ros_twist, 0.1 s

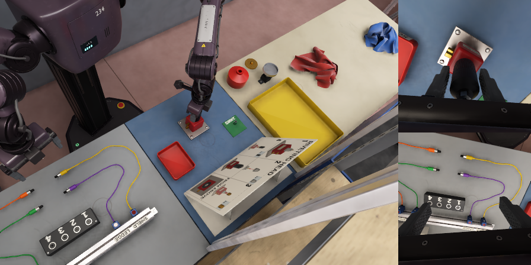R 328 -393 300, 0 0 -100, 0 100 0, 110. L 512 102 107, 0 1 -100, -18 98 1, 48. Base. Camera 745 -398 1061, -16 41 -90, 79 60 13

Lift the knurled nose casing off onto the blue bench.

right_twist: {linear: {x: 0.000, y: 0.000, z: 0.000}, angular: {x: 0.00, y: 0.00, z: 0.00}}
right_gripper: {position: 0.110}
left_twist: {linear: {x: -0.004, y: -0.002, z: 0.001}, angular: {x: -0.03, y: 0.02, z: -2.13}}
left_gripper: {position: 0.048}
cmd_vel: {linear: {x: 0.000, y: 0.000}, angular: {z: 0.00}}
